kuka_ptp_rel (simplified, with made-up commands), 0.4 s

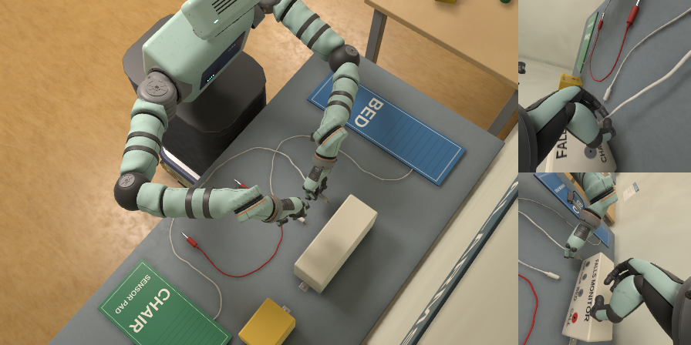R joints 106 82 -71 91 135 -73 -16, 613 -256 987, 18 -8 -98, 43 90 0, 13, tips 14 21 91, 14 58 92, 5 36 63. L joints 88 22 -52 78 89 -73 -13, 596 -117 839, 37 -2 -93, 7 100 0, 0, tips 14 -30 90, 16 -44 92, 5 -38 53. Torso joints 122. Base. Camera 882 -588 2280, -30 27 -92, 77 64 -6

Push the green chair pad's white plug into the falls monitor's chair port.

R: GRIP(13.6)
L: PTP_REL {A1 0.33, A2 -0.16, A3 -0.64, A4 0.00, A5 -2.16, A6 -0.06, A7 4.26}
